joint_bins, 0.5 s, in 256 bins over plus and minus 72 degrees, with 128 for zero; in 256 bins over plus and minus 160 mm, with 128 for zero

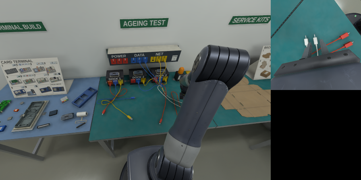R joints 28 34 96 -26 52 103, 393 -264 50, -16 -30 -94, -90 43 1, 29. Torso joints 429. Base. Head -6 47. Camera 20 144 654, 68 -7 -73, -10 -99 0

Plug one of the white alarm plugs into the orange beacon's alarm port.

128 129 128 128 127 129 68 128 128 128 128 128 128
